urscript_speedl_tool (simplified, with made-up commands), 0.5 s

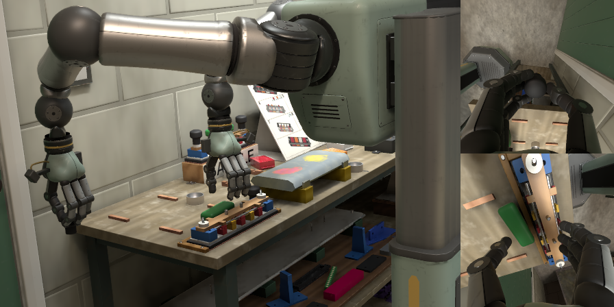R -43 491 1579, 2 100 -10, 63 -9 -77, 79, tips 0 -54 146, 23 44 147, 0 43 147, -23 46 147. L -381 466 1374, 0 100 1, -82 -1 57, 31, tips 0 22 145, 23 -15 145, 0 -26 147, -23 -13 144. Base. Camera 585, -2 25 97, 100 6 0

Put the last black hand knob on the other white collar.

right: speedl(in_tool([0.151, -0.082, -0.016, 0.09, 0.02, 0.27]), a=5)
right: rq_move(146)
right: set_thumb([0.000, 0.026, 0.000])
right: set_index([0.000, -0.012, 0.000])
right: set_middle([0.000, -0.008, 0.000])
right: set_ring([0.000, -0.017, 0.000])
left: speedl(in_tool([0.000, 0.000, 0.000, 0.00, 0.00, 0.00]), a=5)
left: rq_move(222)
left: set_thumb([0.000, 0.000, 0.000])
left: set_index([0.000, 0.000, 0.000])
left: set_middle([0.000, 0.000, 0.000])
left: set_ring([0.000, 0.000, 0.000])
set_base([0.000, 0.000, 0.000])
